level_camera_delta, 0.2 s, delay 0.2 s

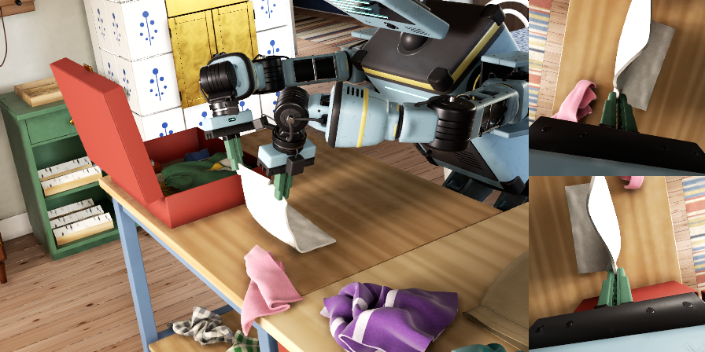R -138 648 1677, 10 95 -29, -86 -6 -51, 3. L -37 651 1492, -20 95 23, 86 6 50, 5. Base. Camera 791, -4 38 93, 99 11 0

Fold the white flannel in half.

R500516500495500509498 L500516500495500508495 B500500500
